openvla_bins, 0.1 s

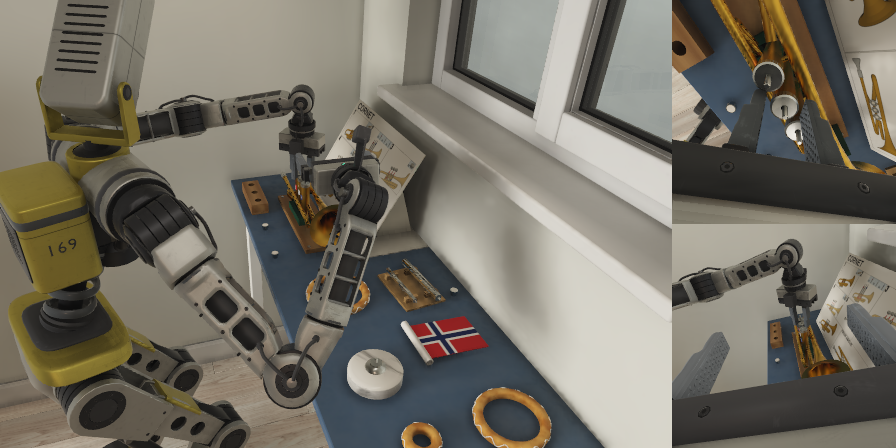R -10 -128 1013, -26 -44 86, 97 -13 22, 110. L -90 -129 1423, -3 86 52, 93 21 -29, 33. Base. Camera 763, 2 -86 -52

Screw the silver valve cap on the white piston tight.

128 128 128 128 128 128 255 128 128 128 128 128 128 90 128 128 128
